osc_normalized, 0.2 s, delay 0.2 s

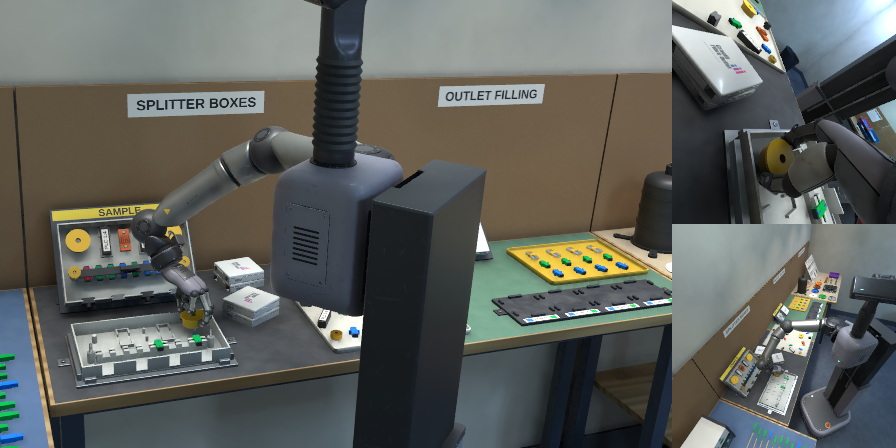R 426 -190 37, -4 3 -100, -100 7 5, 36, tips 13 14 104, 20 63 105, 6 63 105, -9 36 47. Base. Camera -486 1126 857, 40 -85 -36, -89 -44 6

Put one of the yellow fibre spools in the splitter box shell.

[0.003, -0.005, 0.001, 0.000, 0.000, 0.000, 0.47, 0.000, 0.000, 0.000, 0.000, 0.000, 0.000, 0.000, 0.000, 0.000, 0.000, 0.000, 0.000, 0.000, 0.000, 0.000]
